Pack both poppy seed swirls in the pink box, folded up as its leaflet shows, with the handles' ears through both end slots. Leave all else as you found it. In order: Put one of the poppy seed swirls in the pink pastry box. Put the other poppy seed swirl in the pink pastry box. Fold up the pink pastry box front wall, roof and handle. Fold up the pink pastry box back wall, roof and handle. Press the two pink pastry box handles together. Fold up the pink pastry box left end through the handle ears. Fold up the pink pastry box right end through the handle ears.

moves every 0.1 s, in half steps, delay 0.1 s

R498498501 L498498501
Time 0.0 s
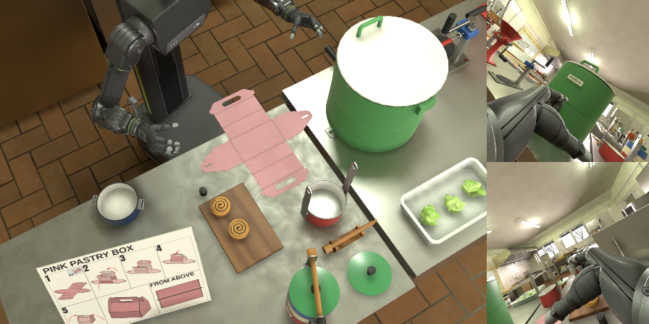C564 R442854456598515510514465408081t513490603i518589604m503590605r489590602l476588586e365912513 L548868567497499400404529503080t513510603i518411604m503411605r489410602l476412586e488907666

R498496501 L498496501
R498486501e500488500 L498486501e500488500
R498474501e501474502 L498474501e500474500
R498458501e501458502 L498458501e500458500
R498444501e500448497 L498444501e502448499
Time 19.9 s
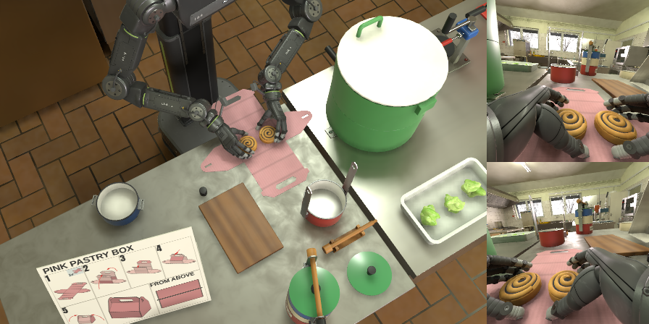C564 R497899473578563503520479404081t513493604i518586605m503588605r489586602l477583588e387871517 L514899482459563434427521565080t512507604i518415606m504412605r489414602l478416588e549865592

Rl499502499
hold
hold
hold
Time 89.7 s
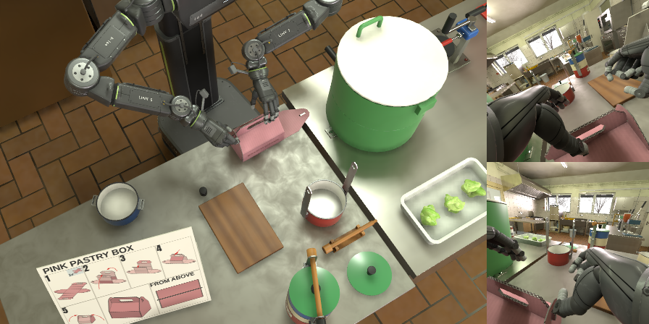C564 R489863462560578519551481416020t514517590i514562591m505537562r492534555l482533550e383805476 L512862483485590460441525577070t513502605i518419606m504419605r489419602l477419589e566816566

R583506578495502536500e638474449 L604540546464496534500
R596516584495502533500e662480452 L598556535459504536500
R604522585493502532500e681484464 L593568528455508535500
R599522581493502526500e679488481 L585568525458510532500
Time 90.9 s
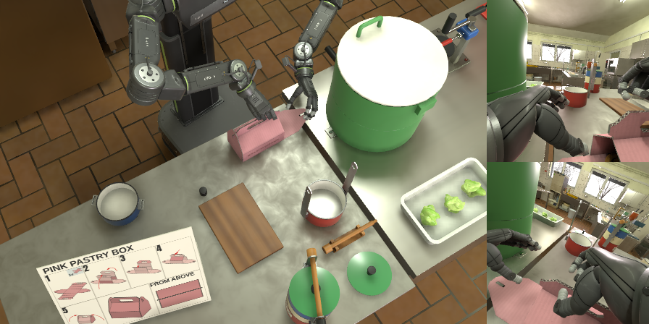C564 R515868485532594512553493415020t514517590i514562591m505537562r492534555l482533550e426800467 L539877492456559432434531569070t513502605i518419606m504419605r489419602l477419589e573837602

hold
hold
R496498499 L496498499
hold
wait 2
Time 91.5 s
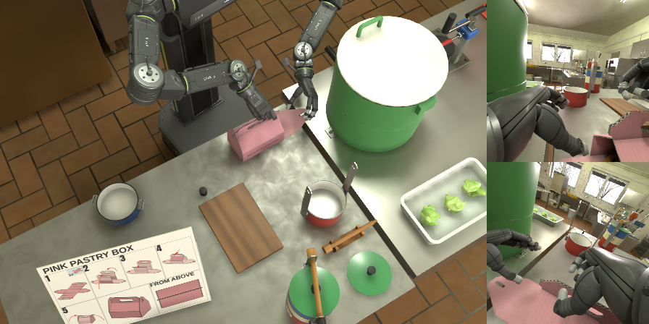C564 R515868484532594512553493415020t514517590i514562591m505537562r492534555l482533550e426800467 L539877491456559432434531568070t513502605i518419606m504419605r489419602l477419589e573837602

hold
R499504501t500504500i500496500
R497508500t500505500i500495500
R496516502
R496524502i500495500
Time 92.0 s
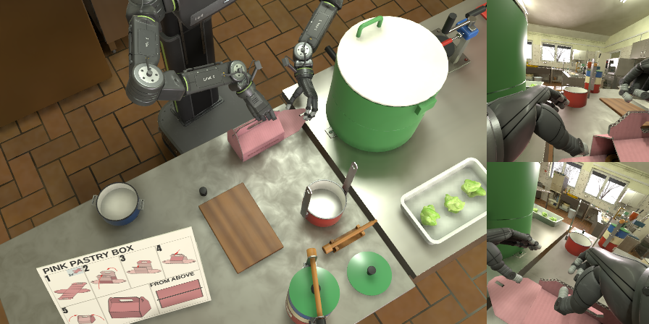C564 R515869484532594512553493415013t514521590i514558592m505537562r492534555l482533550e426801467 L539877491456559432434531568070t513502605i518419606m504419605r489419602l477419589e573837602

R497528500t500502500i500495500
R499528501i500495500
R499520501t501503500i501495500
R497514503t501503500i501495500
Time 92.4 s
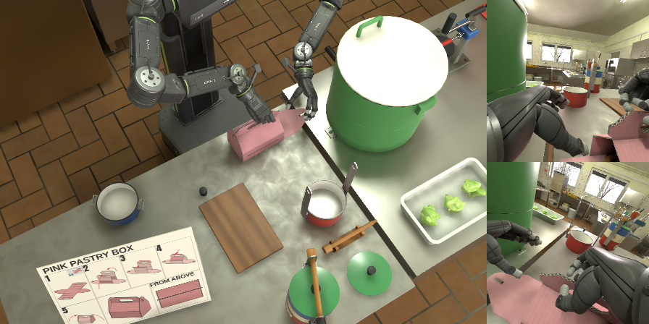C564 R515873484532594512553493415008t514524590i515552592m505537561r492534555l482533550e426804467 L539877491456559432434531568070t513502605i518419606m504419605r489419602l477419589e573837602

Rt500503500i500495500
Rt500503500i500495500
Rt500503500i501495500
Rt500503500i501495499
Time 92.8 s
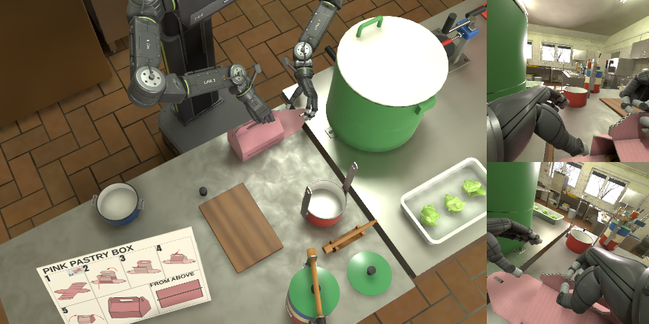C564 R515873484532594512553493415001t515527591i516546592m506537560r492534554l482533550e426804467 L539877491456559432434531568070t513502605i518419606m504419605r489419602l477419589e573837602

Rt500504500
Rt500500499i500499500
Rt500502498i500498498m500500502r500500501
R497508500t501506497i501495497m500500499r500500499l500500498
R493508499t501508496i501493495m500500498r500500498e496500499
R486506495i501494497m500500498r500500498l501500498e490496499
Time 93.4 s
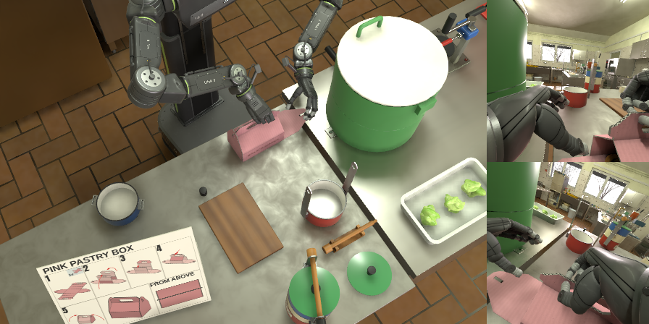C564 R515873484532594512553493416000t515529590i517542590m506537559r492534553l482533549e426804467 L539877491456559432434531568070t513502605i518419606m504419605r489419602l477419589e573837602

R469506483t500509496i500494496m500500498r500500498l501501498
R450504471i499493496m500500498r500500498
R436504461m500500498r500500498l500500498
R427504456t500509497m500500498r500500498l500500498
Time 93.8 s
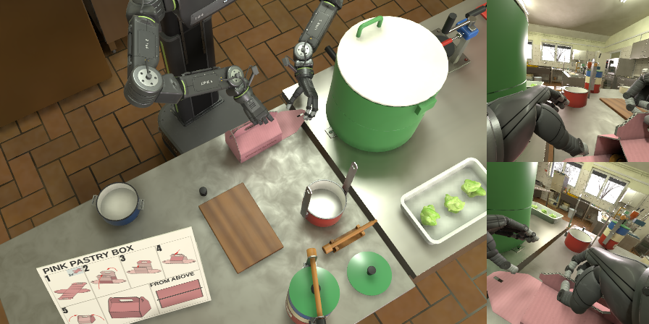C564 R511873482532594512553493416000t515529589i517542591m506537556r492534550l483534547e419803466 L539877491456558432434531568070t513502605i518419606m504419605r489419602l477419589e572837602

R423504454e408498506
R423502454m500500498r500501498l500500498e407496510 L497502500
R427498458503500497500e407504516 L499512501
R434494462505502494500e405510519 L499524501
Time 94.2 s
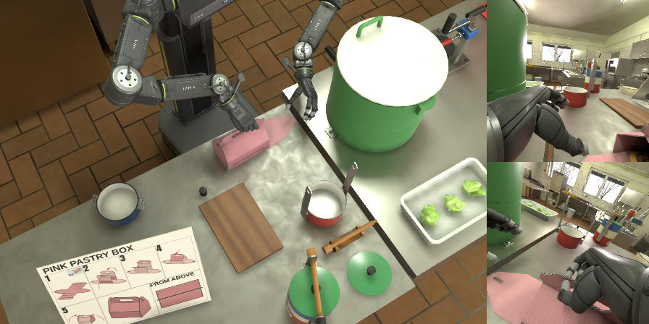C564 R499873474533594512553493415000t515530590i517542591m506537554r492535548l482534544e405803468 L539877491456559432434531568070t513502605i518419606m504419605r489419602l477419589e572837602

R446486467507502490500e410512522 L499540501
R456480474508500485500t501506497i501493496m500501499r499501499l500501499 L499552501
R467480483506500487500t500504498i500496497 L500550503
R477484490507500490500t501503499r499501500 L502540504
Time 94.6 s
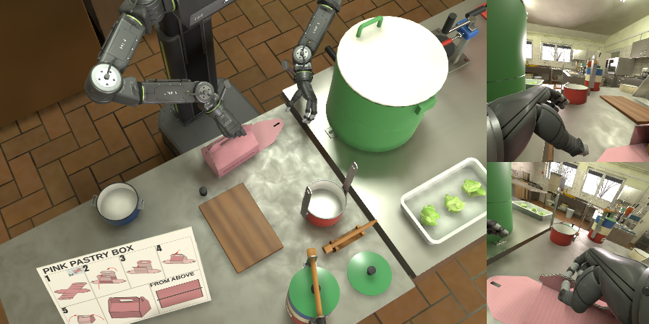C564 R491871469538591516552493415000t515530590i516542592m506538553r492536547l482534543e391805472 L539884491456559432434531569070t513502605i518419606m504419605r489419602l477419589e570842602

Rm500500501r500500501l500500501 L500524503
R494494497i501496498
Rm500499502 L500504500500500500500
hold
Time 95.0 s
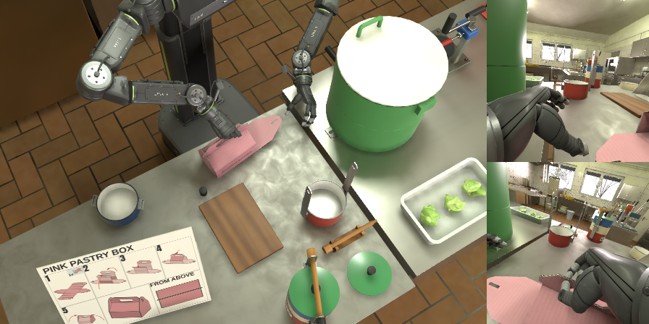C564 R489870468541589518552493415000t515530591i516542591m506538554r491536548l481535544e388805473 L539888491456559432434531569070t513502605i518419606m504419605r489419602l477419589e569844602

L500500503
hold
hold
hold
L500498503
R500500503
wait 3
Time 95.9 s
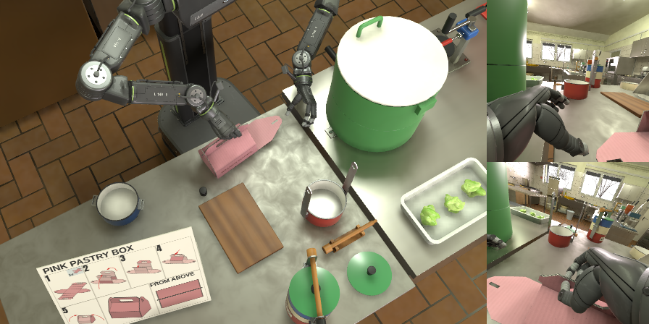C564 R489870468541589518552493415000t515529591i517542592m506537555r492536548l481535544e389805473 L539888491456559432434531569070t513502605i518419606m504419605r489419602l477419589e569844602

L497508506500498500500
L496520510500496500500
L491540516500492500500e476538511
L484552518500488500500e464556516
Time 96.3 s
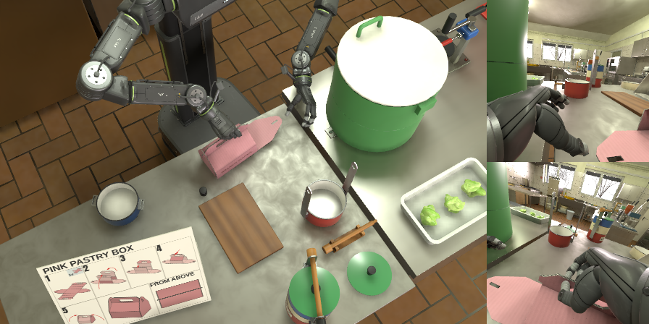C564 R489870468541589518552493415000t515529591i517542592m506537555r492536548l481535544e389805473 L539891492458559431433531567070t513502605i518419606m504419605r489419602l477419589e568846603

L474550508e461558505
L464536495500492500500e464548489
R502500504499500501500 L458518481e473532473
R503504506497500503500 L455500473e481520464
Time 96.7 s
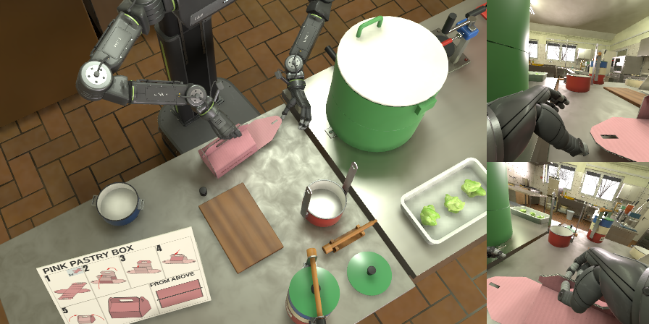C564 R489870468541590518552493415000t515529591i517542592m506537555r492536548l481535544e389805473 L534897492461559429430530564070t513502605i518419606m504419605r489419602l477419589e562854603

R509512508493500507500 L460484472499500501500e490506467
R513520512492500512500 L466472478497504500500e499496472
R518522513491500513500 L469460480496508502500
R516520515492500512500t501505497 L469452478494512503500
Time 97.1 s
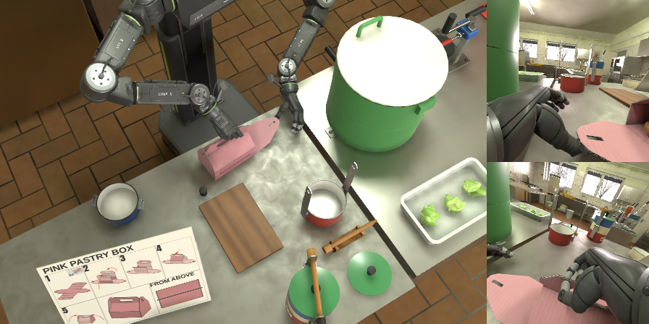C564 R490873469536592514552493415000t515529591i516542592m506537555r492536548l482535544e394805471 L528894488460558429430531565070t512502605i518419606m504419605r489419602l477419589e561855598

R512512511495500509500t501506497i501495497m500500499 L462446471492518506500
Ri501495497l500500499 L453446463490524508500
Rt500507497i500494496m500501498r500500499 L445450453489528509500
Rt500508497i499493495 L442458448488530511500e488500451
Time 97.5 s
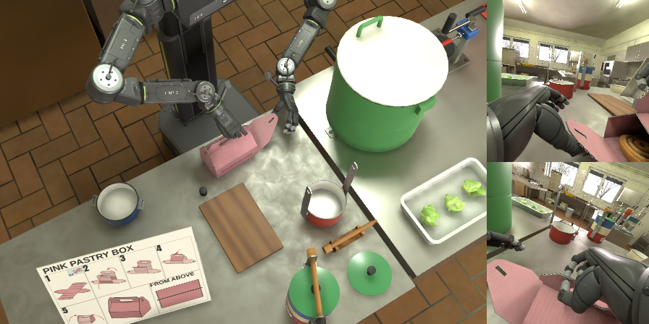C564 R492874470533594512552493415000t515529590i519542591m506537554r492536547l481535543e397805470 L521886482450553432437532571070t512502605i518419606m504419605r489419602l477419589e561853593

R502508504i499492495 L439464445488532511500e479506446
L441472446489530509500e470516449
Rt502509497i500493496 L450480454490522508500t501499500e465520458
L460486464493514505500e469518466
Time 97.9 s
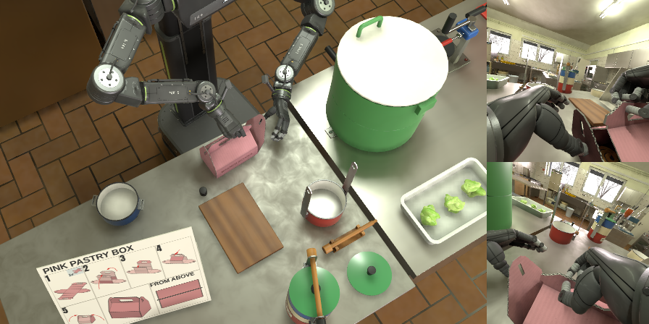C564 R492874470532594512553493415000t514529590i516542591m506538553r492536547l481535543e397805470 L511880474436546438448533579071t512502605i518419606m504419605r489419602l477419589e557855585

L469492475e477512474
L476494481
L482496487t501499500
L488496492
